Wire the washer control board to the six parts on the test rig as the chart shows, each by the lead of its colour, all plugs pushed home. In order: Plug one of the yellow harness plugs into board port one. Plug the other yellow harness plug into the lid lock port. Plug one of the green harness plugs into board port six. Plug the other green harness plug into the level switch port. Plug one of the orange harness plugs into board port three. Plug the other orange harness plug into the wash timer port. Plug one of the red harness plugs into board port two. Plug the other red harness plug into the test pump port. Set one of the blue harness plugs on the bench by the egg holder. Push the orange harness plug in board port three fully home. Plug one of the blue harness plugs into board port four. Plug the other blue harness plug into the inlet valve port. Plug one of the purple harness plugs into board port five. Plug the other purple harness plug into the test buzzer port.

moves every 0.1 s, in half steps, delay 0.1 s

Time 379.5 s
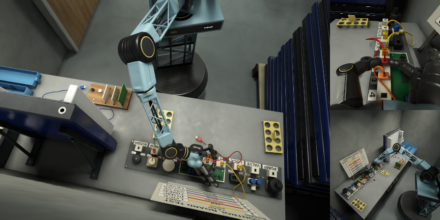C570 R561769280587547484482500402013t500480657i530612667m500517660r470612667e471661373

hold
Ri500493504r500494503
hold
Rr500495502
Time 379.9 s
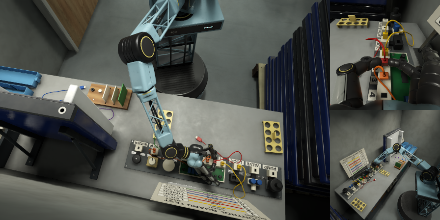C570 R561769280587547484482500402013t500480657i530603672m500517660r470604672e471661373

Ri500497501r500495502
hold
Ri500498501r500496502
Ri500497501
Ri500508496r500508496
Ri500517490r500518490
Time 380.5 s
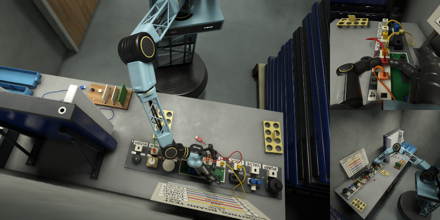C570 R561769280587547484482500402013t500480657i530597675m500517660r470595676e471661373

Ri500517489r500517490
Ri500517488r500517488
Ri500515488r500516487
hold
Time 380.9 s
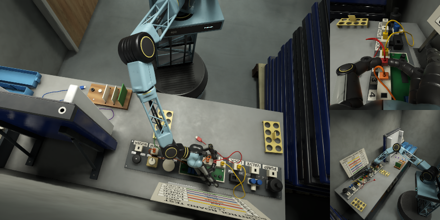C570 R561769280587547484482500402013t500480657i530615664m500517660r470614666e471661373

hold
hold
hold
hold
R500502500
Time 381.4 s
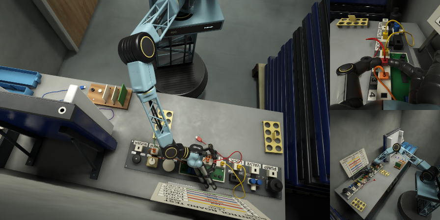C570 R561769280587547484482500402013t500480657i530626656m500517660r470626656e471661373

R500506500
R502510500
R502514500
R502520502
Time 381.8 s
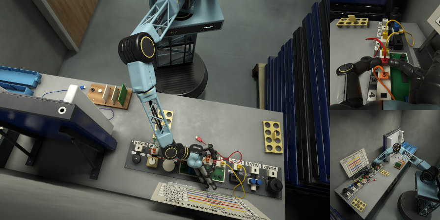C570 R561769280587547484482499402013t500480657i530626656m500517659r470626656e471662373

R504524502
R504526502
R504528500
hold
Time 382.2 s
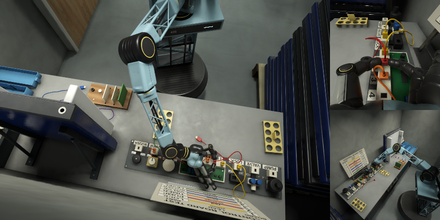C570 R561770280587547484482499402013t500480656i530626656m500517659r470626656e471662372

hold
R504524502
hold
R504526502
R504530502
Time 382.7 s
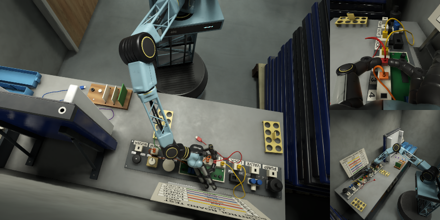C570 R562770280586548484482499402013t500480656i530626656m500517659r470626656e472662372

R504534502
R504528502500498496500
hold
hold
